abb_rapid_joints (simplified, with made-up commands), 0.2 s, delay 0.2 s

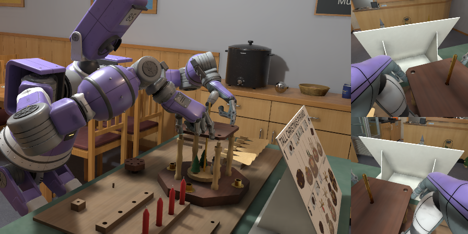R joints 115 49 -59 115 70 -75 74, 552 -79 202, 2 49 -87, 100 -2 1, 54, tips 11 0 124, 13 94 125, 7 43 73, -10 41 64. L joints 122 52 -69 114 75 -68 73, 554 86 197, 0 -48 -88, -100 0 0, 56, tips 12 3 125, 13 -93 125, 6 -44 72, -10 -40 64. Torso joints 318. Base. Camera 912 -962 485, -42 87 -25, 89 45 6
T_ROB_R: MoveAbsJ [114.8,48.7,-59.3,114.7,70.2,-74.9,74.3], v10, fine, tool0;
T_ROB_R: g_MoveTo 54.0;
T_ROB_R: Set_thumb [11.4,-0.5,124.3];
T_ROB_R: Set_index [13.5,94.0,125.3];
T_ROB_R: Set_middle [6.5,43.2,72.7];
T_ROB_R: Set_ring [-9.9,40.6,64.0];
T_ROB_L: MoveAbsJ [121.6,52.1,-68.9,113.6,74.6,-68.2,72.8], v10, fine, tool0;
T_ROB_L: g_MoveTo 56.0;
T_ROB_L: Set_thumb [11.5,2.6,124.7];
T_ROB_L: Set_index [12.9,-93.3,125.2];
T_ROB_L: Set_middle [6.2,-43.6,72.2];
T_ROB_L: Set_ring [-10.0,-40.1,64.4];
Set_torso [318.3];
Set_base [0.0,0.0,0.0];

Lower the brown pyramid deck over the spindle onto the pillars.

T_ROB_R: MoveAbsJ [114.1,48.7,-59.5,115.0,69.7,-74.2,74.4], v20, fine, tool0;
T_ROB_R: g_MoveTo 52.3;
T_ROB_R: Set_thumb [14.6,0.8,124.2];
T_ROB_R: Set_index [15.7,93.0,125.3];
T_ROB_R: Set_middle [6.5,43.2,72.6];
T_ROB_R: Set_ring [-9.9,40.6,64.4];
T_ROB_L: MoveAbsJ [121.0,52.0,-69.1,113.7,74.2,-67.5,72.8], v20, fine, tool0;
T_ROB_L: g_MoveTo 56.3;
T_ROB_L: Set_thumb [14.8,2.1,124.9];
T_ROB_L: Set_index [14.6,-92.6,125.6];
T_ROB_L: Set_middle [6.2,-43.6,72.1];
T_ROB_L: Set_ring [-10.0,-40.1,64.9];
Set_base [0.0,-0.1,0.0];
